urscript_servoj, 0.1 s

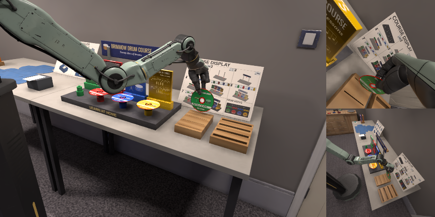R joints 59 42 73 3 -76 -37, 469 -644 151, -21 -27 -94, 87 -48 -5, 0, tips 20 46 148, 31 62 150, 8 63 149, -13 49 73. Torso joints 619. Base. Camera -493 -425 485, 91 -4 -41, -2 -100 4
servoj([1.0325, 0.7345, 1.2734, 0.0492, -1.3350, -0.6462])
rq_move(255)
set_thumb([0.020, 0.046, 0.148])
set_index([0.031, 0.062, 0.150])
set_middle([0.008, 0.063, 0.149])
set_ring([-0.013, 0.049, 0.073])
set_torso([0.619])
set_base([0.000, 0.000, 0.0000])

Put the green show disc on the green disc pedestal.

servoj([1.0146, 0.7552, 1.3732, 0.0219, -1.4624, -0.6643])
rq_move(254)
set_thumb([0.021, 0.056, 0.145])
set_index([0.029, 0.057, 0.147])
set_middle([0.007, 0.058, 0.147])
set_ring([-0.013, 0.050, 0.070])
set_base([0.000, 0.000, -0.0001])
